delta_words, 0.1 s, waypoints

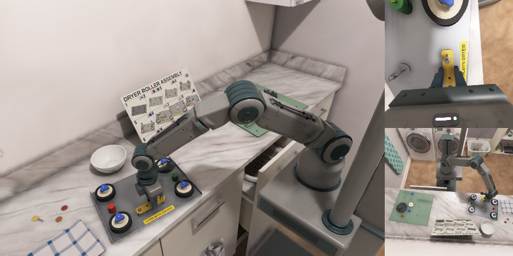R -175 784 626, -1 100 0, 56 1 -83, 25. Base. Camera 821, -2 59 81, 100 4 0

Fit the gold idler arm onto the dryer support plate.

R down 6 tipaway 0 close 25 B501500500
